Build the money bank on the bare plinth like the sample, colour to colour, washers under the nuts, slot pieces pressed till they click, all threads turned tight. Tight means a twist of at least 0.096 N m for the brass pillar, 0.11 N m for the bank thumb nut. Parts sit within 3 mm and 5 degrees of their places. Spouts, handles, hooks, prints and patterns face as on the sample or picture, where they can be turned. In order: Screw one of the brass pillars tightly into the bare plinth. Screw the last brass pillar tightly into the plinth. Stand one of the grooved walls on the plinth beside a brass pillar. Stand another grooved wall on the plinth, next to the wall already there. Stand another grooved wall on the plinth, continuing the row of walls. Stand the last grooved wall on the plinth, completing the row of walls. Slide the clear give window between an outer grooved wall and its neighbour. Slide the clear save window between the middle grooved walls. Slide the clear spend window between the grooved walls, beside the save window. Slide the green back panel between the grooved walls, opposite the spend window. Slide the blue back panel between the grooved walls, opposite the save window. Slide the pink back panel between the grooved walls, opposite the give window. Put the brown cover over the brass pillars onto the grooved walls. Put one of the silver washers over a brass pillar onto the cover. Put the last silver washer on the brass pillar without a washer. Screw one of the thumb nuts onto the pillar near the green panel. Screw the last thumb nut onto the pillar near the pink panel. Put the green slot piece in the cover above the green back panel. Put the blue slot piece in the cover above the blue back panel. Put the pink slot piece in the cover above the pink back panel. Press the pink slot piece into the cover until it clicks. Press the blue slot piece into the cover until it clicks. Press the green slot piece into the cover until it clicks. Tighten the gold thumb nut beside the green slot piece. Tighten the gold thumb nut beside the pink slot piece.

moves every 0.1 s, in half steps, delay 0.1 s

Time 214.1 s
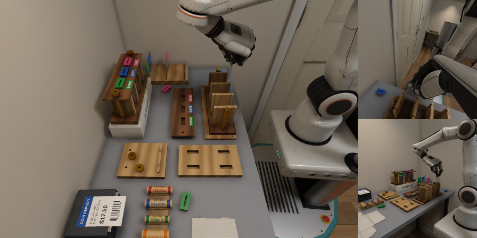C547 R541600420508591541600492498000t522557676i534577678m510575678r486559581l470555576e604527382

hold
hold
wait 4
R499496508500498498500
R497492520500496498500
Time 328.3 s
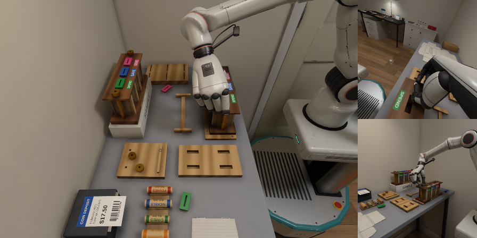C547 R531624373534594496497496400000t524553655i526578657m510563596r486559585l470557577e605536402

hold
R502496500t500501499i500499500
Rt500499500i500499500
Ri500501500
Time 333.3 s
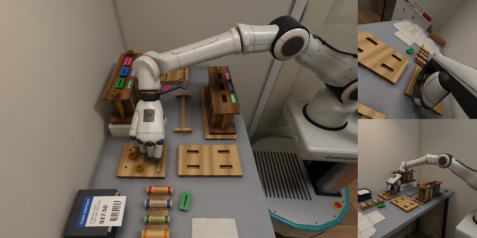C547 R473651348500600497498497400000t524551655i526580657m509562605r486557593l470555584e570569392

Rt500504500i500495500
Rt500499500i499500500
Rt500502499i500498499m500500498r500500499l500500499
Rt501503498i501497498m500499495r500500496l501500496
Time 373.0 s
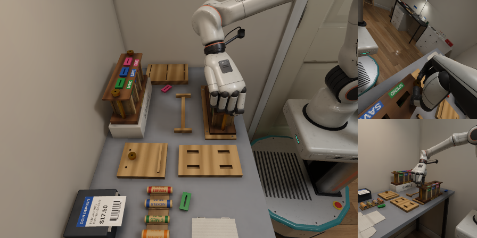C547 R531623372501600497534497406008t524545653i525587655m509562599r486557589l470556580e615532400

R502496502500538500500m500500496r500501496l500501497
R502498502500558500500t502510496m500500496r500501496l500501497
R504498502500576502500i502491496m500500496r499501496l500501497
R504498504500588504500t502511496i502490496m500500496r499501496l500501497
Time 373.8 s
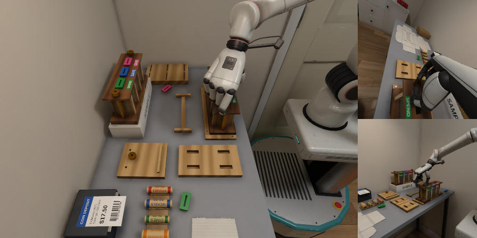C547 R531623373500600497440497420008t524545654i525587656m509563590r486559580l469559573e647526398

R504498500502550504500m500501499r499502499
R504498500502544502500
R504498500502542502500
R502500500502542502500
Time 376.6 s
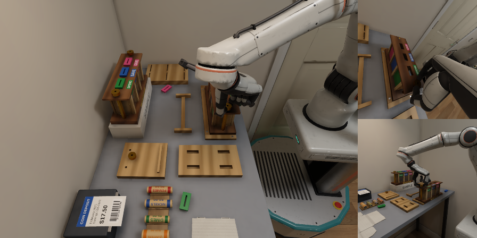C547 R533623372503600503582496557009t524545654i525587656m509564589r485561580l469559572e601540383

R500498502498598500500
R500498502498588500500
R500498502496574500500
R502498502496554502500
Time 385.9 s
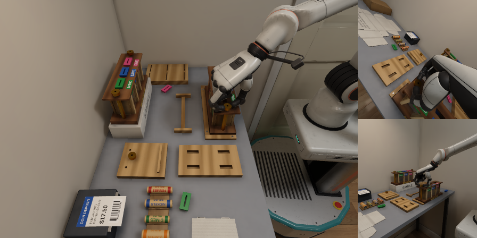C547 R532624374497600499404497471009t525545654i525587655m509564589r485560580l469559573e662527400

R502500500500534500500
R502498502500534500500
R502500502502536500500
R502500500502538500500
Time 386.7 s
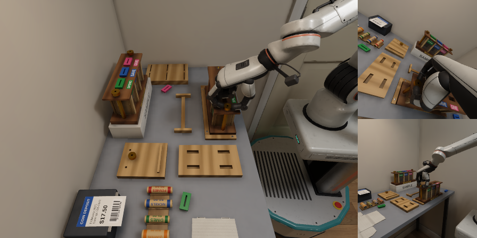C547 R533624374497600500404497527009t525545654i525588655m509564589r485560580l469559573e660527403

R502500500502576500500
R502498500502588498500
R502500500502594498500
R502500500502596496500
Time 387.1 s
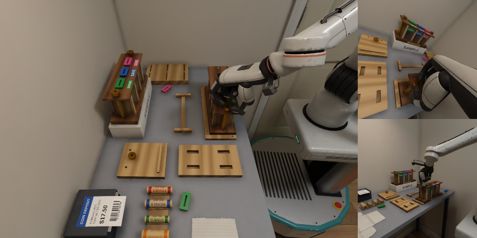C547 R533624374497600502435497576009t525545654i525587655m509564589r485560580l469559573e644526397

R502500498500598496500
R502500498500598496500
R502500500500600496500
R502500500500602496500
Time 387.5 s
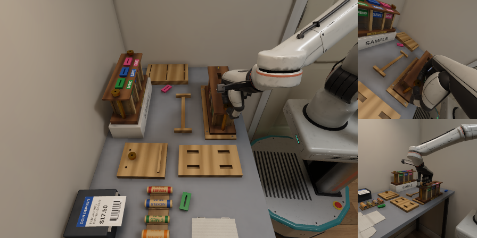C547 R533624373500600504504496600009t525545654i525587655m509564589r485560580l469559573e622530385

R502500500498602496500
R502500500498602498500
R502500498498600498500
R500500498498600498500
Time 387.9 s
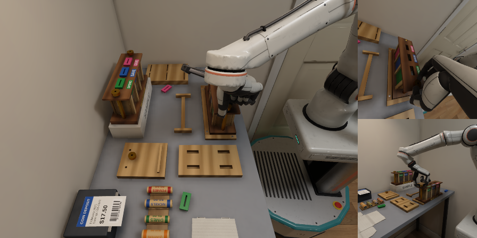C547 R533624373502600503572496569009t525545654i525587655m509564589r485560580l469559573e604538382

R500500500496602500500
R500498500496596500500
R500498500496588500500
R502498500496570500500
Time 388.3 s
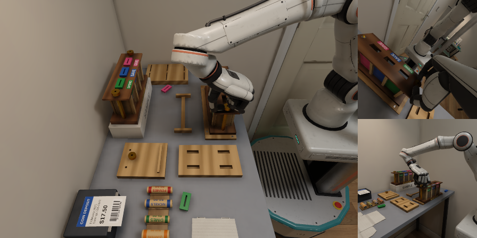C547 R533624372504600502600496502009t525545654i525587655m509564589r485560580l469559573e597541388

R502498500496550500500t499510497i501491497r500501499
R502498500496530502500
R502498500496512502500
hold
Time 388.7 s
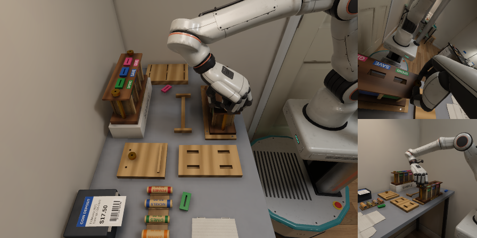C547 R532624372504600500595496469009t524545654i525587656m509564589r486561579l469559572e598540392

hold
Rt501508497i501493497
R504500500500502500500t500503499i500497499
Rt500499500i500501500
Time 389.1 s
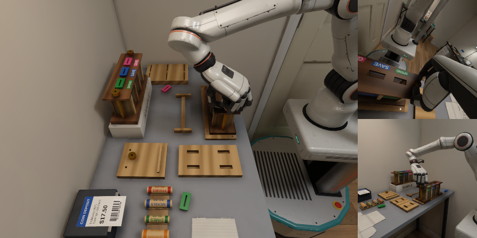C547 R533624372504600499595496469010t524544654i525587656m509564589r486561579l469559572e598540392

Rt500499500
Rt500499500i500502500
R502498500t500498500i500502500
R502498500500486500500t500495500i499506500m500500502r500499501l500499501
R504498502500470502500t500494500i499506500m500499508r500500505l500500504
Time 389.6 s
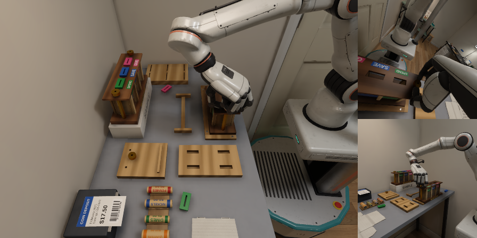C547 R533624372504600499596496473015t524540654i525591656m509564590r486560580l469559573e597541391

R504498502500452502500t500496500m500499508r500498505l501498505
R504498500500436500500t500499500m499500509r500498509l501498508
R504500500502422500500m499499508r500498507l501498506
R504500502502408500500r500501505l500501504
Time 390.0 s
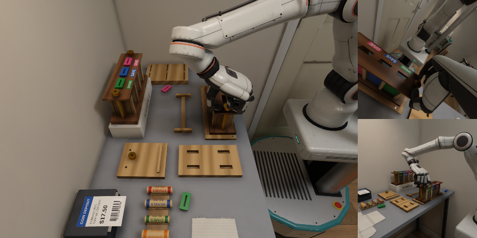C547 R533624372503600500598497519021t524537654i524595656m509562602r486558589l469556581e598541386

R504498502502402498500m500500503r500500503l501500502
R504498504504402500500m500500502l501500502
R504498504502402500500r500499502
R504496504502402500500r500499502l500499501
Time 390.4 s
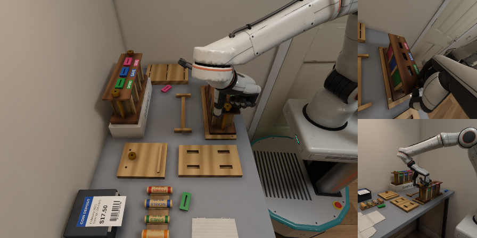C547 R533624373503600502551497586020t524537654i524596656m509562605r486558593l470556584e609536382

R502496504502402502500
R502496504502402502500
R502496504502402502500
R502496504500402502500
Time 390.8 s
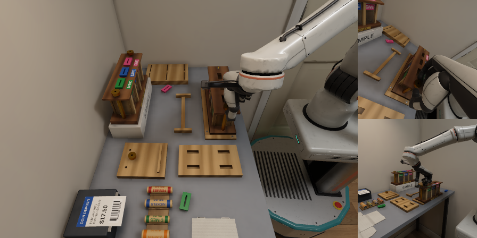C547 R533624373501600504488496599020t524537654i524596656m509562605r486557594l469555584e628528388

R502496504500402502500
R500498504500402502500
R500498504498404502500
R500498502498410504500
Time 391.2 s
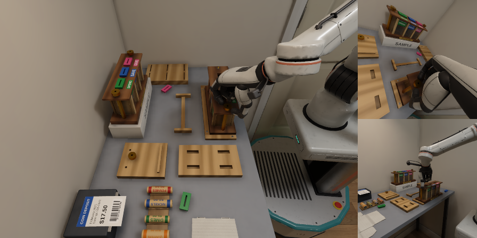C547 R533624374500600503424498565020t524537654i524596656m509562605r486557594l469555584e648526399

R500496502498424504500
R502496502498440504500
R500496502498450504500
R500498502498452502500
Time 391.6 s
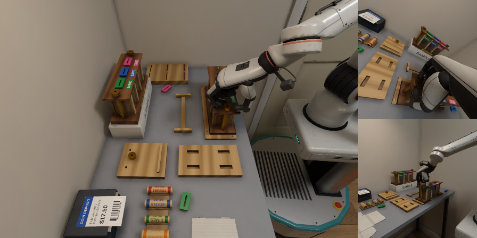C547 R533624374498600502401498516020t524537654i524596656m509562605r486557594l469555584e661527403

R498498502498458502500
R498498502498464502500
R498498502498466502500
R498498504498466502500
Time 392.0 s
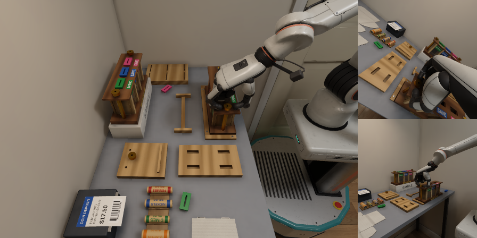C547 R532624374498600501400498490020t524537654i524596656m509562605r486557594l469555584e663528401

R500498504498466502500
R500498502498466500500
R498498500498466500500
R498498500498464500500
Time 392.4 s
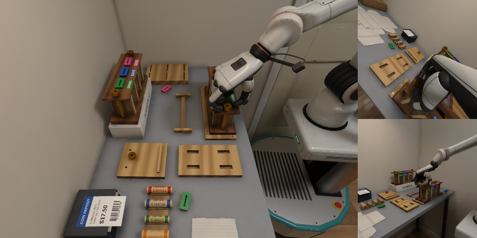C547 R532624374497600500407497464020t524537654i524596656m509562605r486557594l469555584e661527399

R500498500498464500500
R498498500498464500500
R498498502498462500500
R500500502498454500500
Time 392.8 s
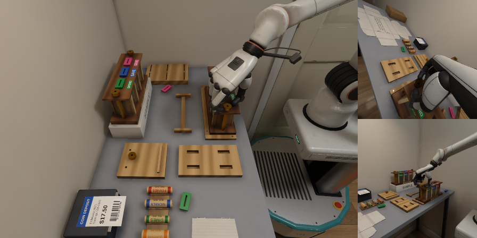C547 R532624373497600499420497440020t524537654i524596656m509562605r486557594l469555584e655526398

R500500500498444500500
R498500500498440498500
R498500500500432498500
R500500500500420498500
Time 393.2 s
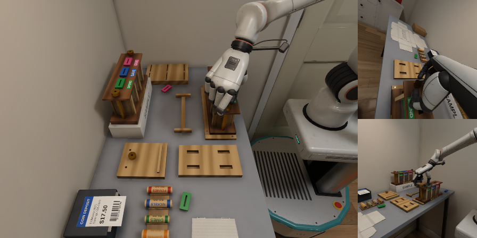C547 R531624373497600498457497410020t524537654i524596656m509562605r486557594l469555584e641526398

R500500500500412496500
R500502498500408496500
R502502498500418496500
R502502500500442496500
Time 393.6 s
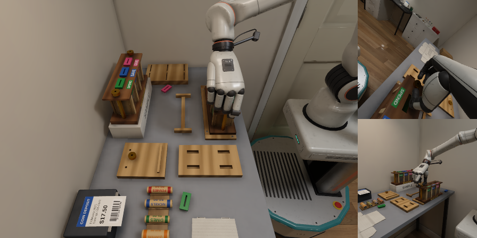C547 R532624372499600496521497402020t524537654i524596656m509562605r486557594l469555584e619530400

R502500500500466496500
hold
hold
hold
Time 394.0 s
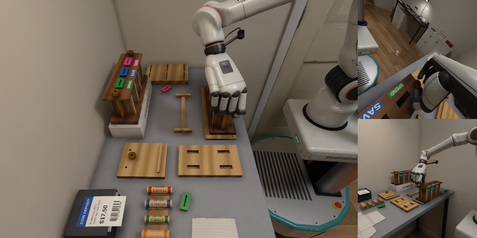C547 R532624372501600496535496407020t524537654i524596656m509562605r486557594l469555584e614532400

hold
Rt501506500i501495501
R502498502500502500500t501512500i501490501
Rt500502500i500499500l501500500
Rt500502499i500498498m500500497r500501497l501501498
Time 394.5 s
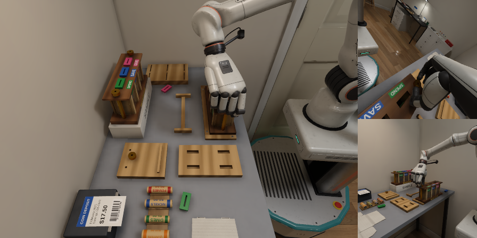C547 R532624372501600496535496406011t524543655i525590657m509562605r486557594l470555584e614532400

Rt501506496i501496496m500499495r500500496l501501496
R502500500500502500500t501509496i501492496m500500495r500500496
R502498500500512500500m500500495r500500496l501501496
R504498500500526500500t501510497i501492498m500500496r500500496l501501497
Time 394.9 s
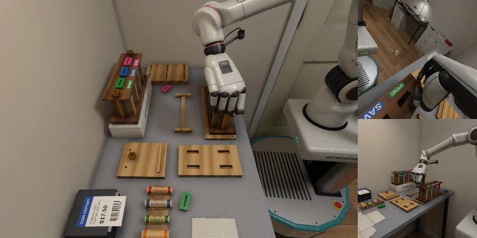C547 R531624372501600496531496405009t524544653i525588654m509561599r486557589l470557580e615532400

R504496502500546500500m500500496r500501496l501501497
R502496502500564500500t501510497m500500496r500501496l500501497
R504498502500580502500t501511496i501491497m500500496r500501496l500500497
R504498502500588504500m500500496r499501496l500501497
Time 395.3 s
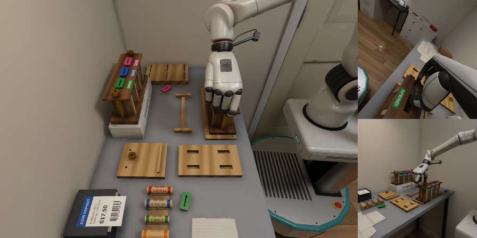C547 R531624373501600497477497403008t524545654i525588655m509561593r486558583l470558575e628528400

R504498502502586504500m500501496r499501496l500501497
R504498502502578502500
R504498502500570504500m500502498r500502498
R504498502500558504500
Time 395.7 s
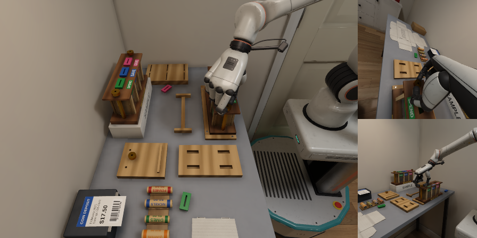C547 R532624374499600497432498426009t524545654i525588655m509563590r486559580l469559573e648526398

R504498500502548504500
R502500500502544502500
R504498500502542502500
R502498500502540502500
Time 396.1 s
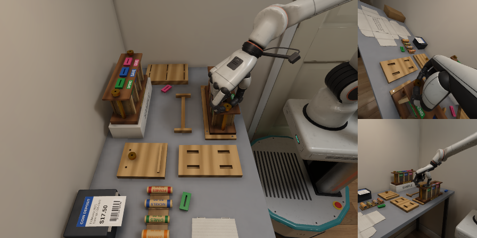C547 R532624374498600498411497454009t524545654i525588655m509564589r486560580l469559573e658527398

R502500500502538500500
R502500500502536500500
R502500500502534502500
R502498500502534502500
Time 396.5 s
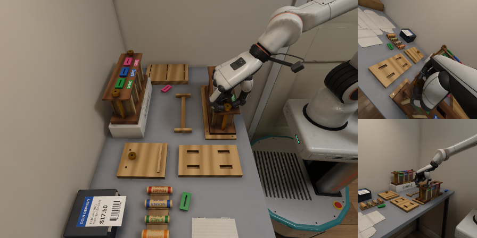C547 R532624374497600499401497483009t524545654i525588655m509564589r486560580l469559573e663527400

R502500500500534500500
R502500500500536500500
R502500500502538500500
R502500500502540500500
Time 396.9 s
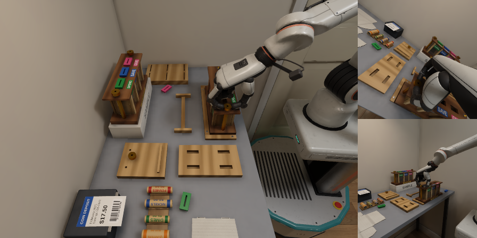C547 R532624374497600500401497512009t524545654i525588655m509564589r486560580l469559573e663528402

R502500500502540500500
R502500500502542498500
R502500500502556498500
R502500500502576498500
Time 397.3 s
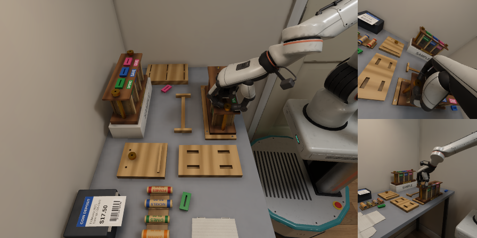C547 R533624374498600501413497549009t524545654i525588655m509564589r486560580l469559573e657527402

R502498500502590500500
R502500498502594500500
R502500498502596498500
R502500498500598496500
